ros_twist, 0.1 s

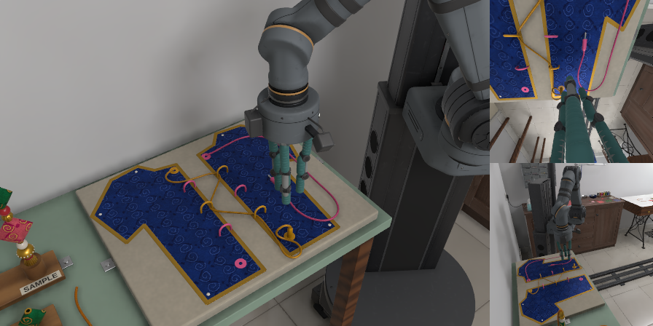R 175 -379 75, 6 4 -100, -96 28 -5, 30. Base. Camera 801 -478 715, -74 2 -67, 5 100 -2

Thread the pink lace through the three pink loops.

twist: {linear: {x: -0.114, y: 0.002, z: -0.010}, angular: {x: 0.20, y: -0.06, z: -1.33}}
gripper: {position: 0.030}
cmd_vel: {linear: {x: 0.000, y: 0.000}, angular: {z: 0.00}}
